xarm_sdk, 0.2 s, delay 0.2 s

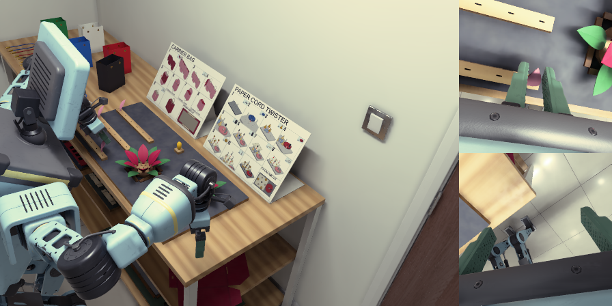R 420 -471 208, 0 0 -100, -35 -94 0, 110. L 423 201 99, 41 3 -91, 8 -100 1, 19. Base. Camera 14 -1089 1062, 50 62 -61, 82 -57 9
right.set_servo_cartesian([420.1, -470.9, 207.5, 180.0, -0.1, -20.2])
right.set_gripper_position(850)
left.set_servo_cartesian([423.4, 200.7, 99.2, 179.5, -24.5, 5.0])
left.set_gripper_position(149)
base.move(0.0, 0.0, 0.0)

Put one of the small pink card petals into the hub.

right.set_servo_cartesian([420.3, -470.8, 207.5, 180.0, -0.1, -20.2])
left.set_servo_cartesian([436.0, 182.8, 122.2, 179.6, -25.0, 1.5])
